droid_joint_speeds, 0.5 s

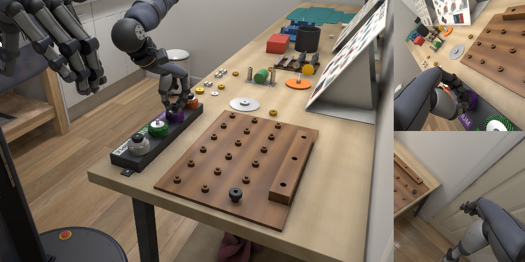R joints 97 70 -60 127 -97 97 -126, 440 -278 332, 0 0 -100, 100 0 0, 96, tips 15 -12 123, 21 106 124, 4 106 125, -13 107 122, -28 104 102. L joints 94 32 -111 126 63 -105 150, 427 166 78, 0 0 -100, -57 -82 0, 20, tips 15 -28 125, 24 -63 126, 7 -64 126, -10 -40 66, -21 -39 59. Torso joints 712. Base. Camera 703 -587 472, -24 83 -51, 96 27 -1

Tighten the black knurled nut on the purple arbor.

[0.00, 0.00, 0.00, 0.00, 0.00, 0.00, 0.00, 0.00, 0.000, 0.000, 0.000, 0.000, 0.000, 0.000, 0.000, 0.000, 0.000, 0.000, 0.000, 0.000, 0.000, 0.000, 0.000, 0.27, 0.57, -0.40, 0.38, -0.82, 1.08, -1.56, 0.98, 0.006, -0.056, -0.025, -0.005, 0.027, -0.010, -0.002, 0.027, -0.013, 0.000, -0.001, -0.010, 0.003, 0.001, -0.007, 0.000, 0.000, 0.000, 0.000]
